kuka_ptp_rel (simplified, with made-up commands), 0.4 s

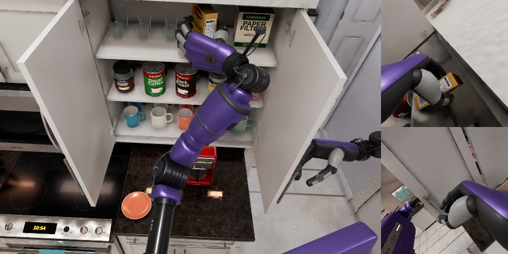R joints 143 49 -147 101 -160 -66 -23, 557 -205 1575, -71 62 -34, 66 75 0, 24, tips 26 57 217, 37 107 219, 7 107 219, -22 108 213, -48 112 191. L joints 97 -1 -36 73 -28 -102 124, 952 222 1985, 100 1 -1, 1 -100 -1, 75, tips 26 -33 218, 36 -133 219, 7 -133 219, -22 -134 213, -48 -139 191. Torso joints 672. Camera -24 257 2467, 68 0 -74, 3 -100 3

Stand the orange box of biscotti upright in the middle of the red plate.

R: GRIP(23.9)
L: GRIP(62.0)
L: SET_thumb({thumb_x 0.3, thumb_y -5.9, thumb_z 0.1})
L: SET_index({index_x -0.1, index_y 6.1, index_z 0.0})
L: SET_middle({middle_x 0.1, middle_y 6.4, middle_z -0.1})
L: SET_ring({ring_x 0.0, ring_y 7.3, ring_z 0.0})
L: SET_little({little_x 0.0, little_y 7.5, little_z 0.0})
